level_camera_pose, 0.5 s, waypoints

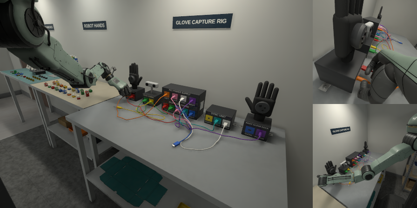R -224 427 1134, 24 93 27, 80 -4 -59, 8, tips 22 38 129, 23 77 130, 8 52 89, -13 48 80. Base. Camera 467, 0 40 92, 100 -1 0
R444607534524593527580496441008t500500500i500500500m500500500r500500500 B500500500

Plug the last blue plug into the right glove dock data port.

R450600520524593528580497441008t499499500i500498500
